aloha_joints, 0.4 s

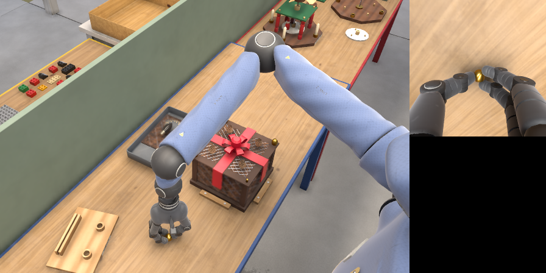R joints 100 18 -110 112 -70 1 136, 646 37 22, 2 2 -100, 68 73 3, 8, tips 0 -15 175, 15 17 177, -15 13 176. Torso joints 635. Base. Camera 172 504 1161, 41 -56 -72, -79 -61 2
[1.742, 0.310, -1.919, 1.956, -1.218, 0.018, 2.377, 0.05, 0.000, -0.015, 0.175, 0.015, 0.017, 0.177, -0.015, 0.013, 0.176, 0.635, 0.000, 0.000, 0.000]

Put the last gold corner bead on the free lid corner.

[1.749, 0.315, -1.910, 1.960, -1.221, 0.029, 2.373, 0.00, 0.000, -0.010, 0.173, 0.015, 0.010, 0.175, -0.015, 0.012, 0.176, 0.635, 0.000, 0.000, 0.000]
